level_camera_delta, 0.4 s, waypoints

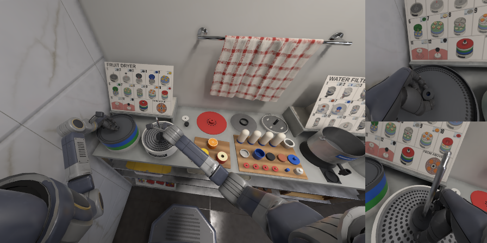R -125 615 408, -42 91 3, 11 1 99, 49, tips 15 3 125, 15 90 125, 6 43 74, -10 41 63, -22 40 59. L -391 580 444, 39 91 16, 37 0 -93, 14, tips 17 -27 125, 15 -68 126, 6 -43 74, -10 -40 66, -21 -39 60. Base. Head 5 50. Camera 1500, 0 77 64, 100 0 0

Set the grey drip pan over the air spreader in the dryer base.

R503495500500500500499t500500500i500500500m500500500r500500502l500500500 L501503500500500500486t500484495i502515495m500500497r500500496l501500497 B500500500 E501499
